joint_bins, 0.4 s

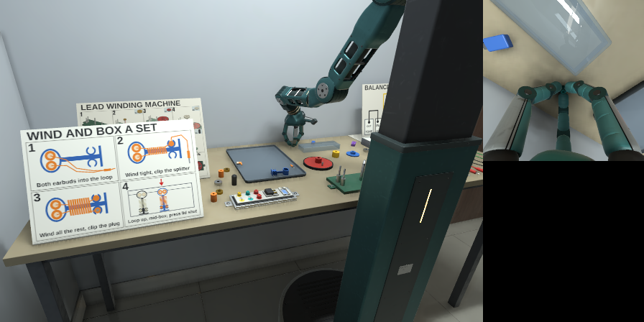R joints -15 24 60 -40 -86 -85, 511 46 16, 0 0 -100, -24 97 0, 9, tips 0 -13 153, 10 6 153, -12 7 153. Torso joints 771. Base. Camera -637 615 468, 88 -24 -40, -26 -97 1

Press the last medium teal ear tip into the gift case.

128 120 169 127 110 102 0 128 128 128 128 128 128 128 128 128 128 128 128 128
